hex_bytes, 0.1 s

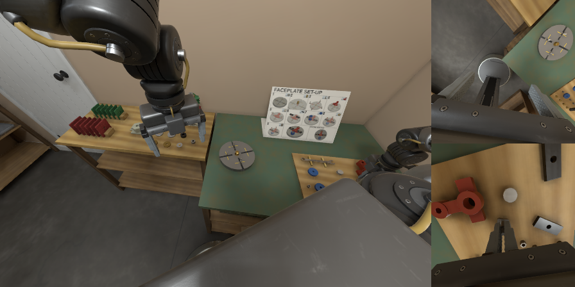R 707 631 325, 0 100 0, -13 0 -99, 7. L -93 285 246, 0 100 0, 92 0 40, 110. Base. Camera 674, 0 76 65, 100 0 0

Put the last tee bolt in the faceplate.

8028027A6800800800FFF800800800800800800000800800800
